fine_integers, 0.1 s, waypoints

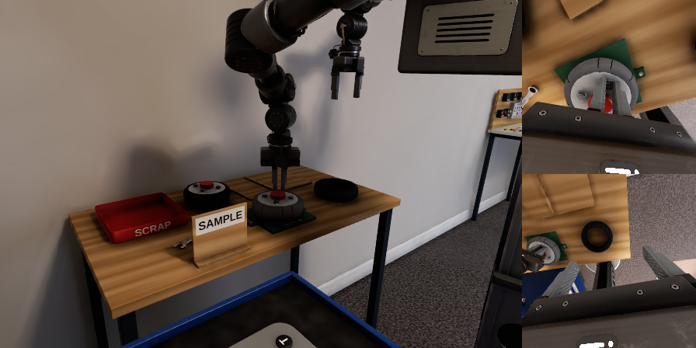R 440 -300 1170, 0 0 -100, -19 -98 0, 110. L 484 9 915, 0 0 -100, -76 -65 0, 13. Base. Camera -58 769 1255, 60 -74 -30, -78 -63 1
44035,-29958,117046,-31258,2956,12,11000,48402,935,91483,28498,-13164,60,1257,0,0,0

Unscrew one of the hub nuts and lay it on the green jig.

44037,-29991,117009,-31157,3049,-93,11000,48413,973,91365,29409,-11026,42,1854,6,0,1
